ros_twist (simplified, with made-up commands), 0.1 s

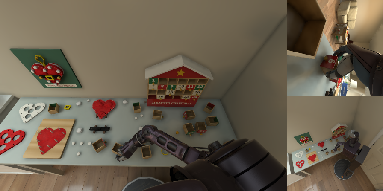R 341 -16 814, 53 46 -71, -66 75 0, 54, tips 13 6 105, 20 73 105, 5 73 105, -8 34 55, -18 33 50. Base. Head -26 52. Camera 118 -35 1521, 56 -27 -78, -44 -90 0

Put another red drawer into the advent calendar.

twist: {linear: {x: 0.000, y: 0.000, z: 0.000}, angular: {x: 0.00, y: 0.00, z: 0.00}}
gripper: {position: 0.052}
thumb: {thumb_x: 0.000, thumb_y: -0.053, thumb_z: 0.000}
index: {index_x: 0.000, index_y: 0.018, index_z: 0.000}
middle: {middle_x: 0.000, middle_y: 0.018, middle_z: 0.000}
ring: {ring_x: 0.000, ring_y: 0.000, ring_z: 0.000}
little: {little_x: 0.000, little_y: 0.000, little_z: 0.000}
cmd_vel: {linear: {x: 0.000, y: 0.000}, angular: {z: 0.00}}
head: {pan: 0.00, tilt: 0.00}
